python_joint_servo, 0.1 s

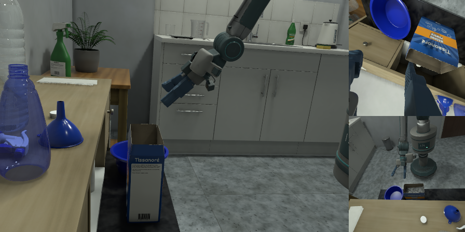R joints 21 45 109 -27 -20 6, 683 -207 770, 69 -9 -72, 0 99 -13, 90. Torso joints 88. Camera 818 732 994, -17 -95 -28, -99 15 8
arm.servo_j([0.363, 0.790, 1.905, -0.479, -0.345, 0.101])
arm.gripper.move(0.090)
torso.move(0.088)

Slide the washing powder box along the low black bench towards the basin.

arm.servo_j([0.375, 0.733, 1.964, -0.509, -0.344, 0.120])
